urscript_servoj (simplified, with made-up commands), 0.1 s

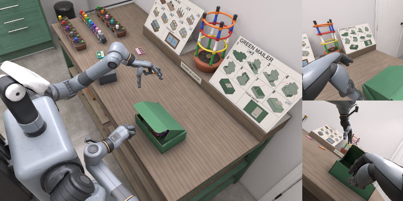R joints 34 40 -93 133 -47 -90 94, 380 33 884, 62 18 -76, 75 14 64, 8, tips 16 35 124, 25 59 125, 6 59 125, -13 40 67. L joints 22 40 -3 123 55 -79 39, 580 180 1010, 6 -49 -87, -98 11 -14, 96, tips 17 13 122, 29 -106 123, 6 -107 125, -13 -40 67. Torso joints 589. Base. Camera 144 -531 1819, 35 56 -75, 86 -51 2
right: servoj([0.5889, 0.6969, -1.6276, 2.3217, -0.8256, -1.5630, 1.6424])
right: rq_move(234)
right: set_thumb([0.016, 0.035, 0.124])
right: set_index([0.025, 0.059, 0.125])
right: set_middle([0.006, 0.059, 0.125])
right: set_ring([-0.013, 0.040, 0.067])
left: servoj([0.3882, 0.7035, -0.0507, 2.1525, 0.9653, -1.3772, 0.6853])
left: rq_move(0)
left: set_thumb([0.017, 0.013, 0.122])
left: set_index([0.029, -0.106, 0.123])
left: set_middle([0.006, -0.107, 0.125])
left: set_ring([-0.013, -0.040, 0.067])
set_torso([0.589])
set_base([0.000, 0.000, 0.0000])

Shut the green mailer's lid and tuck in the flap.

right: servoj([0.5931, 0.7210, -1.6250, 2.3292, -0.8211, -1.5378, 1.6510])
right: rq_move(233)
right: set_thumb([0.017, 0.035, 0.124])
right: set_index([0.024, 0.059, 0.125])
right: set_middle([0.006, 0.060, 0.125])
left: servoj([0.4074, 0.7020, -0.0594, 2.1278, 0.9857, -1.3966, 0.6936])
left: set_thumb([0.017, 0.013, 0.121])
left: set_index([0.029, -0.106, 0.124])
set_base([0.000, 0.000, -0.0002])
